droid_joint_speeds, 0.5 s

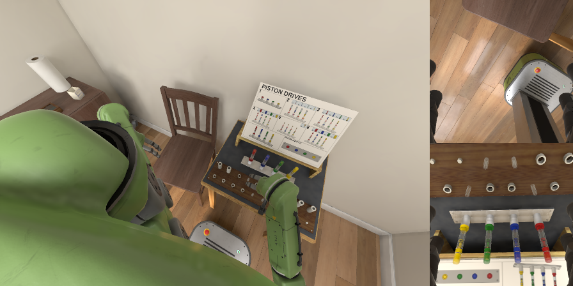R joints -35 -26 30 122 116 136 68, 373 -59 176, 37 0 -93, 0 100 0, 126, tips 19 -74 147, 18 74 147, -18 74 146, -18 -74 146. L joints 60 -33 81 65 61 -148 121, 258 504 185, 0 0 -100, 51 -86 0, 126, tips 18 74 147, 18 -74 147, -18 -74 147, -18 74 147. Torso joints 759. Base. Camera 93 34 825, 49 26 -84, 47 -88 0

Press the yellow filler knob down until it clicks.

done
